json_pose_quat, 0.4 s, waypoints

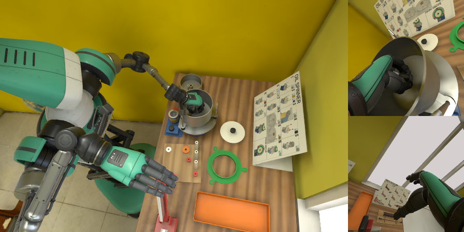R 451 -219 571, 49 -9 -87, 85 -15 50, 96, tips 15 -12 123, 21 106 124, 4 106 125, -13 107 122, -28 104 102. L 476 251 129, 0 2 -100, -90 -44 -1, 19, tips 16 -29 124, 24 -63 126, 6 -62 126, -10 -42 56, -22 -42 51. Base. Camera 574 -343 1129, -18 47 -86, 97 21 -8
{"right": {"position": [0.451, -0.219, 0.571], "rotation": [0.199, 0.740, 0.621, 0.165], "gripper": 0.096, "thumb": [0.015, -0.012, 0.123], "index": [0.021, 0.106, 0.124], "middle": [0.004, 0.106, 0.125], "ring": [-0.013, 0.107, 0.122], "little": [-0.028, 0.104, 0.102]}, "left": {"position": [0.476, 0.251, 0.129], "rotation": [0.007, -0.849, 0.528, 0.005], "gripper": 0.019, "thumb": [0.016, -0.029, 0.124], "index": [0.024, -0.063, 0.126], "middle": [0.006, -0.062, 0.126], "ring": [-0.010, -0.042, 0.056], "little": [-0.022, -0.042, 0.051]}, "base": [0.000, 0.000, 0.000]}

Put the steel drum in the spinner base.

{"right": {"position": [0.452, -0.218, 0.571]}, "left": {"position": [0.476, 0.250, 0.146], "rotation": [0.003, -0.851, 0.525, 0.004], "gripper": 0.034, "thumb": [0.016, -0.021, 0.124], "index": [0.024, -0.073, 0.126], "middle": [0.006, -0.074, 0.126], "ring": [-0.010, -0.042, 0.059], "little": [-0.022, -0.041, 0.052]}}
